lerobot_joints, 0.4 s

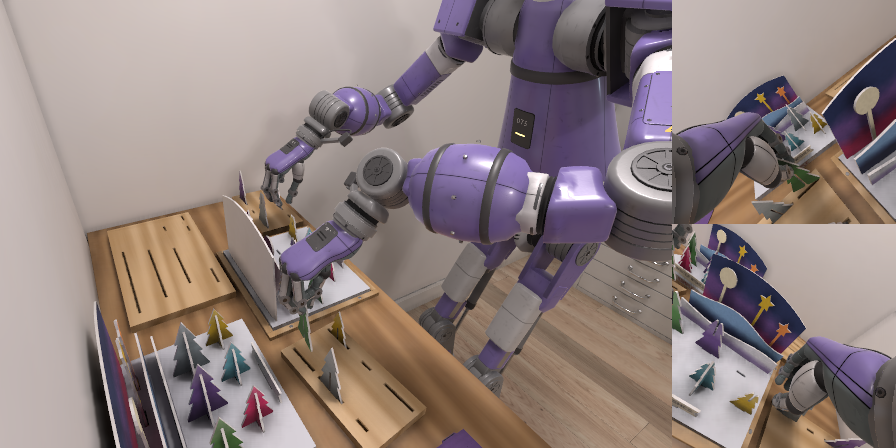R joints 28 41 -25 112 24 -66 26, 481 -218 910, 10 -3 -99, 98 16 9, 13, tips 15 33 125, 23 61 125, 6 61 125, -10 41 64. L joints 75 40 -80 97 27 -66 72, 556 142 926, 8 0 -100, -99 -8 -8, 0, tips 15 -40 124, 23 -52 125, 6 -53 125, -10 -40 61. Torso joints 507. Base. Camera 697 573 1337, -35 -78 -52, -92 39 3
{"right_j1.pos": 28.5, "right_j2.pos": 40.8, "right_j3.pos": -25.1, "right_j4.pos": 112.5, "right_j5.pos": 23.5, "right_j6.pos": -66.1, "right_j7.pos": 26.3, "right_grip.pos": 13, "right_thumb_x.pos": 15.4, "right_thumb_y.pos": 33.3, "right_thumb_z.pos": 124.9, "right_index_x.pos": 23.5, "right_index_y.pos": 60.7, "right_index_z.pos": 125.0, "right_middle_x.pos": 6.2, "right_middle_y.pos": 61.0, "right_middle_z.pos": 125.1, "right_ring_x.pos": -9.8, "right_ring_y.pos": 41.2, "right_ring_z.pos": 64.0, "left_j1.pos": 74.9, "left_j2.pos": 40.0, "left_j3.pos": -80.1, "left_j4.pos": 97.3, "left_j5.pos": 26.8, "left_j6.pos": -66.0, "left_j7.pos": 72.2, "left_grip.pos": 0, "left_thumb_x.pos": 14.9, "left_thumb_y.pos": -39.5, "left_thumb_z.pos": 123.7, "left_index_x.pos": 23.3, "left_index_y.pos": -52.5, "left_index_z.pos": 125.1, "left_middle_x.pos": 6.1, "left_middle_y.pos": -53.3, "left_middle_z.pos": 124.6, "left_ring_x.pos": -10.0, "left_ring_y.pos": -40.1, "left_ring_z.pos": 61.4, "t1.pos": 507.4, "forward.pos": 0.0, "left.pos": 0.0, "turn_left.pos": 0.0}

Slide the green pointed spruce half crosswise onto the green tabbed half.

{"right_j1.pos": 32.8, "right_j2.pos": 45.9, "right_j3.pos": -21.0, "right_j4.pos": 104.6, "right_j5.pos": 37.2, "right_j6.pos": -61.9, "right_j7.pos": 18.5, "right_grip.pos": 13, "right_thumb_x.pos": 15.4, "right_thumb_y.pos": 33.1, "right_thumb_z.pos": 124.9, "right_index_x.pos": 23.5, "right_index_y.pos": 60.8, "right_index_z.pos": 125.0, "right_middle_x.pos": 6.2, "right_middle_y.pos": 61.1, "right_middle_z.pos": 125.0, "right_ring_x.pos": -9.8, "right_ring_y.pos": 40.2, "right_ring_z.pos": 66.0, "left_j1.pos": 78.0, "left_j2.pos": 43.4, "left_j3.pos": -81.1, "left_j4.pos": 101.6, "left_j5.pos": 35.5, "left_j6.pos": -56.6, "left_j7.pos": 55.8, "left_grip.pos": 0, "left_thumb_x.pos": 16.9, "left_thumb_y.pos": -51.6, "left_thumb_z.pos": 119.2, "left_index_x.pos": 21.8, "left_index_y.pos": -45.5, "left_index_z.pos": 122.3, "left_middle_x.pos": 5.7, "left_middle_y.pos": -47.9, "left_middle_z.pos": 121.8, "left_ring_x.pos": -10.0, "left_ring_y.pos": -41.1, "left_ring_z.pos": 58.4, "t1.pos": 507.4, "forward.pos": 0.3, "left.pos": 0.1, "turn_left.pos": 0.0}
